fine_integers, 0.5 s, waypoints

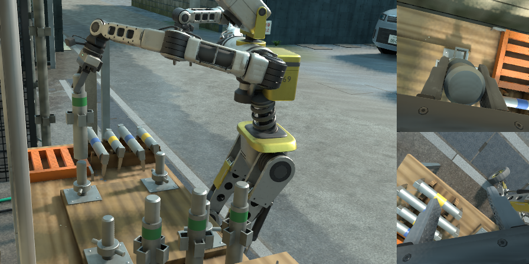R 199 -424 444, -12 -17 -98, -91 42 4, 64. L 638 -6 435, 41 9 -91, 20 -98 0, 38. Base. Camera 564 1470 814, -22 -91 -34, -98 21 6
19901,-42399,44351,15964,-24729,1172,6364,63825,-577,43484,-30077,-3047,-6645,3780,0,0,0

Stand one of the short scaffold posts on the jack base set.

19817,-42387,44373,15968,-24735,1184,6364,63553,-469,36672,-30188,-2950,-6628,2750,-26,3,2
